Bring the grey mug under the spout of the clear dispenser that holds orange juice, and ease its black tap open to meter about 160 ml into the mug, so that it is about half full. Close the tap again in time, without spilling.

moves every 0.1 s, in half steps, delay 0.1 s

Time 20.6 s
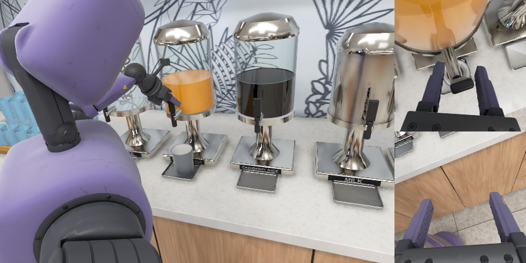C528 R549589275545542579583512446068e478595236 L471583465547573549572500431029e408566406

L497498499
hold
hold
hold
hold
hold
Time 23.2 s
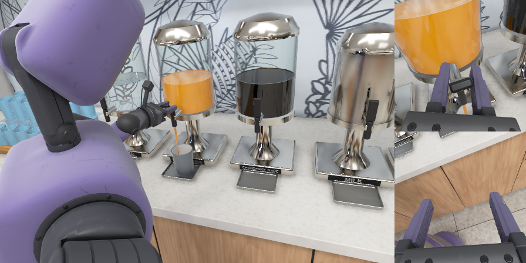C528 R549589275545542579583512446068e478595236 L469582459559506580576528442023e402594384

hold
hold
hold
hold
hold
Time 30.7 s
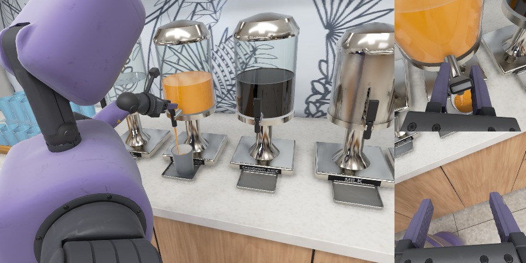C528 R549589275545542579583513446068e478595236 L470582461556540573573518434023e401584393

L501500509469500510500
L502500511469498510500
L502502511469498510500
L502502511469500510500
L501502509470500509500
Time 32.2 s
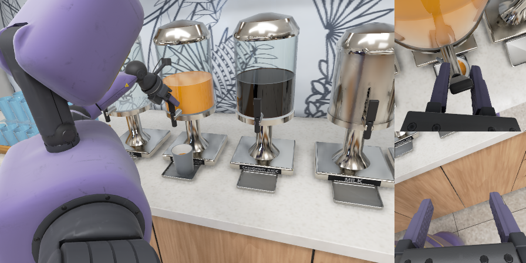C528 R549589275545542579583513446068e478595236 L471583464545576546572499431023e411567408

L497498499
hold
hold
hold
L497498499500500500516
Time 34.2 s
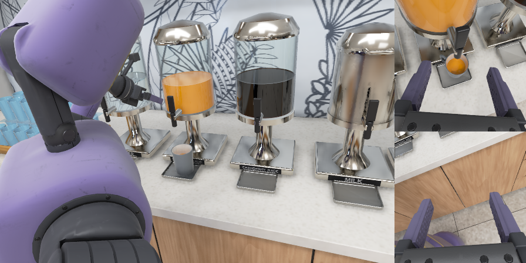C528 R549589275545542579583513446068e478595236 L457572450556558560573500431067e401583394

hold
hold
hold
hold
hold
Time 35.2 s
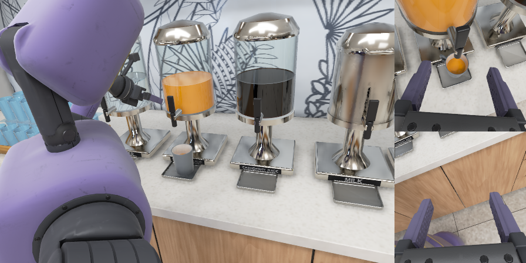C528 R549589275545542579583512446068e478595236 L457572450556558560573500431067e401583394

hold
hold
hold
hold
hold
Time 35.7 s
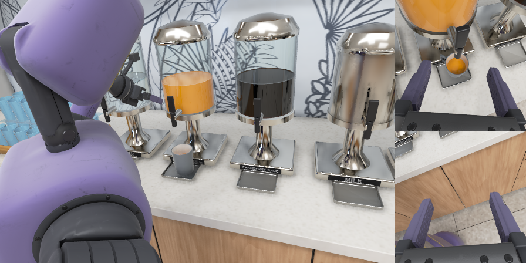C528 R549589275545542579583512446068e478595236 L457572450556558560573500431067e401583394

done
